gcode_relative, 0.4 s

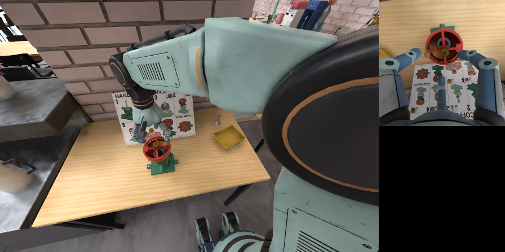R 373 278 257, 0 0 -100, 58 81 0, 79, tips 0 -54 147, 39 22 147, -39 22 147. Base. Camera 56 197 638, 66 -11 -74, -17 -99 0

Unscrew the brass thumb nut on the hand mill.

G91 G1 X2.4 Y7.1 Z-8.1 A0.1 B0.3 C-1.6 S44.8
M100 (thumb) 0.0 15.0 0.0
M100 (index) -12.0 -7.0 0.1
M100 (middle) 12.1 -7.0 0.1
